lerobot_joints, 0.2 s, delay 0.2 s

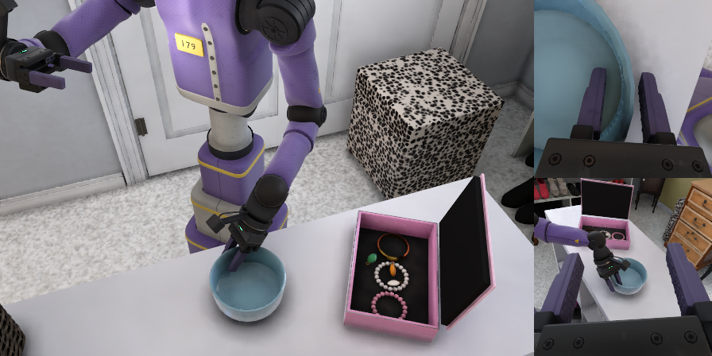R joints 52 36 -20 91 -49 84 -69, 349 -72 439, -19 98 -7, 94 20 28, 68. L joints -8 11 7 101 -147 61 -47, 329 184 46, 53 -27 -81, -58 -81 -11, 27. Torso joints 463. Camera 799 510 904, -61 -31 -73, -45 89 -1
{"right_j1.pos": 51.8, "right_j2.pos": 35.7, "right_j3.pos": -19.8, "right_j4.pos": 91.4, "right_j5.pos": -49.2, "right_j6.pos": 84.3, "right_j7.pos": -68.7, "right_grip.pos": 100, "left_j1.pos": -8.4, "left_j2.pos": 11.1, "left_j3.pos": 6.5, "left_j4.pos": 101.1, "left_j5.pos": -147.4, "left_j6.pos": 60.9, "left_j7.pos": -46.7, "left_grip.pos": 39, "t1.pos": 463.5}

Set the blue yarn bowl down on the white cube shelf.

{"right_j1.pos": 51.8, "right_j2.pos": 35.7, "right_j3.pos": -19.8, "right_j4.pos": 91.5, "right_j5.pos": -49.2, "right_j6.pos": 84.3, "right_j7.pos": -68.6, "right_grip.pos": 100, "left_j1.pos": -8.8, "left_j2.pos": 11.3, "left_j3.pos": 6.7, "left_j4.pos": 102.1, "left_j5.pos": -147.3, "left_j6.pos": 61.3, "left_j7.pos": -46.5, "left_grip.pos": 41, "t1.pos": 463.4}
